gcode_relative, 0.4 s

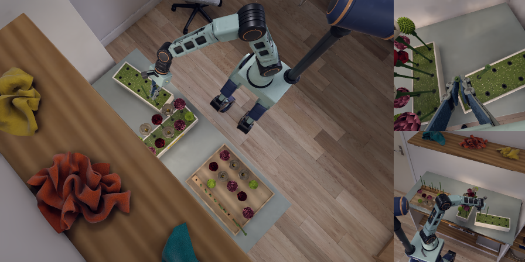R 510 -341 203, 50 -4 -87, -8 -100 0, 7. Base. Camera 647 80 1260, -13 -12 -98, -66 75 0

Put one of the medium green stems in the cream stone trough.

G91 G1 X0.5 Y-0.1 Z-11.6 A0.0 B0.0 C0.0 S0.0
